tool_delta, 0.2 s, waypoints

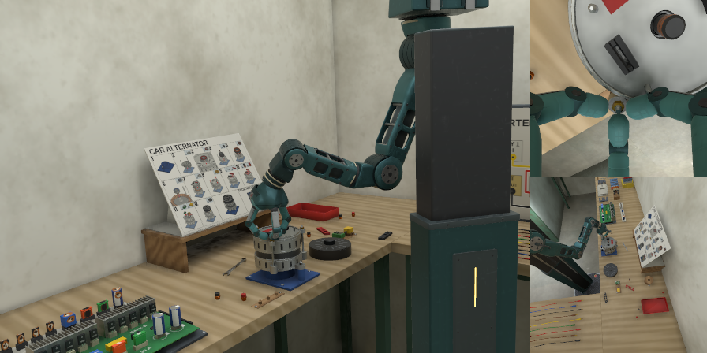R -7 417 1351, 0 100 0, 96 0 -28, 11, tips 0 -19 137, 14 8 136, -5 3 133. Base. Camera 552, -1 18 98, 100 6 0

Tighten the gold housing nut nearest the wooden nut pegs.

R500500507500500490506t500501500i501500500m492505502 B500500500
